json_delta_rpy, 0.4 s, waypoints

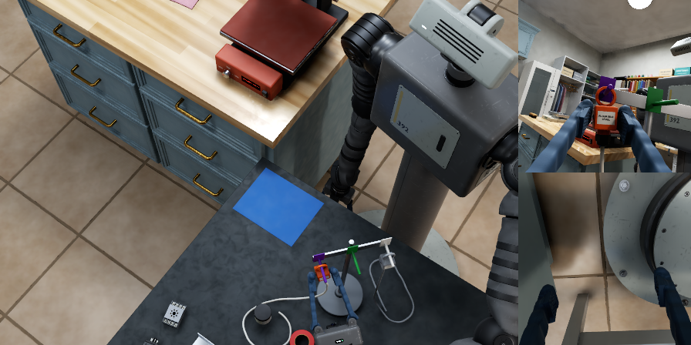R 63 -254 284, 12 0 -99, -32 95 -4, 124. L 499 89 1090, -40 -79 46, -87 48 6, 32. Camera 920 420 2517, -30 -38 -87, -75 66 -3

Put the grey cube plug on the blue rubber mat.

{"right": {"position": {"x": -0.1, "y": -0.1, "z": 0.0}}, "left": {"position": {"x": -1.6, "y": -2.3, "z": -0.7}, "grip": 0.73}}
